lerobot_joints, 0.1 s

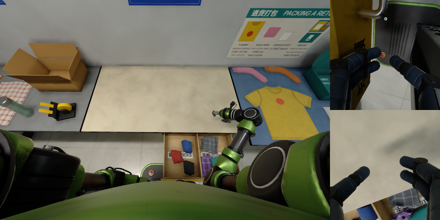R joints 36 -5 109 50 -96 81, 456 -357 884, 31 0 -95, -38 -92 -12, 44, tips 0 -31 145, 12 30 147, -12 30 146. L joints -97 -7 93 26 -84 94, 29 -110 748, 25 0 -97, -97 0 -25, 13, tips 0 16 146, 12 -14 146, -12 -14 147. Torso joints 678. Base. Head 0 62. Camera 96 -1 1665, 47 0 -88, 0 -100 0
{"right_j1.pos": 35.7, "right_j2.pos": -5.3, "right_j3.pos": 109.1, "right_j4.pos": 49.8, "right_j5.pos": -96.5, "right_j6.pos": 80.8, "right_grip.pos": 35, "right_thumb_x.pos": 0.0, "right_thumb_y.pos": -31.5, "right_thumb_z.pos": 145.3, "right_index_x.pos": 11.5, "right_index_y.pos": 29.7, "right_index_z.pos": 146.6, "right_middle_x.pos": -11.5, "right_middle_y.pos": 29.9, "right_middle_z.pos": 146.3, "left_j1.pos": -96.6, "left_j2.pos": -6.6, "left_j3.pos": 92.5, "left_j4.pos": 25.7, "left_j5.pos": -83.6, "left_j6.pos": 94.4, "left_grip.pos": 10, "left_thumb_x.pos": 0.0, "left_thumb_y.pos": 15.6, "left_thumb_z.pos": 145.6, "left_index_x.pos": 11.5, "left_index_y.pos": -14.2, "left_index_z.pos": 146.2, "left_middle_x.pos": -11.5, "left_middle_y.pos": -14.5, "left_middle_z.pos": 146.7, "t1.pos": 678.1, "forward.pos": 0.0, "left.pos": 0.0, "turn_left.pos": 0.0, "pan.pos": 0.0, "tilt.pos": 62.1}

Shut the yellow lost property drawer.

{"right_j1.pos": 35.7, "right_j2.pos": -5.3, "right_j3.pos": 109.1, "right_j4.pos": 49.9, "right_j5.pos": -96.5, "right_j6.pos": 80.8, "right_grip.pos": 35, "right_thumb_x.pos": 0.0, "right_thumb_y.pos": -31.9, "right_thumb_z.pos": 145.3, "right_index_x.pos": 11.5, "right_index_y.pos": 29.7, "right_index_z.pos": 146.2, "right_middle_x.pos": -11.5, "right_middle_y.pos": 30.0, "right_middle_z.pos": 146.3, "left_j1.pos": -96.4, "left_j2.pos": -6.4, "left_j3.pos": 90.3, "left_j4.pos": 25.9, "left_j5.pos": -81.6, "left_j6.pos": 93.2, "left_grip.pos": 10, "left_thumb_x.pos": 0.0, "left_thumb_y.pos": 15.8, "left_thumb_z.pos": 144.9, "left_index_x.pos": 11.5, "left_index_y.pos": -14.5, "left_index_z.pos": 146.3, "left_middle_x.pos": -11.5, "left_middle_y.pos": -14.8, "left_middle_z.pos": 146.0, "t1.pos": 678.1, "forward.pos": 0.0, "left.pos": 0.2, "turn_left.pos": 0.0, "pan.pos": 0.2, "tilt.pos": 62.1}
